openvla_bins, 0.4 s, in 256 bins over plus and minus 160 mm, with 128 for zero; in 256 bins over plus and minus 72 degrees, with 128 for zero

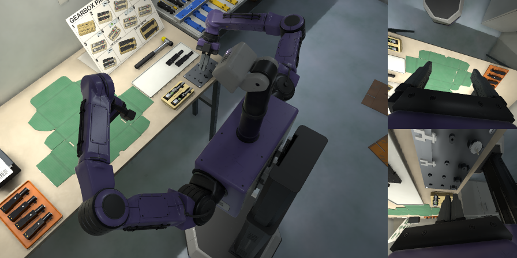R 40 -276 1541, -25 90 37, 95 31 -11, 6. L -259 -4 1104, 0 50 86, -57 71 -41, 94. Base. Camera 1260, 0 -50 -86

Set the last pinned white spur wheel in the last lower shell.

163 105 148 106 135 172 21 128 128 128 128 128 128 255 128 128 128
